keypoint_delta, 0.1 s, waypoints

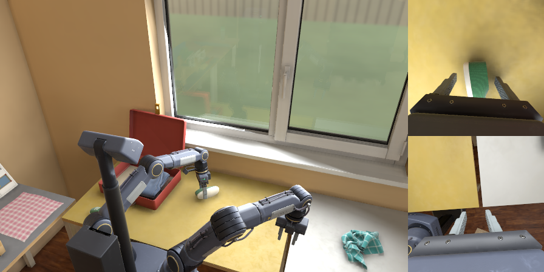R 294 1042 910, -9 100 4, 92 10 -39, 44. L -39 1214 1392, 5 98 -21, -21 22 95, 89. Base. Camera 1245, -2 52 85, 100 3 0

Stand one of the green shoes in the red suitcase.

R499500500501500500501499500 L501502503492503497526497499 B500500500
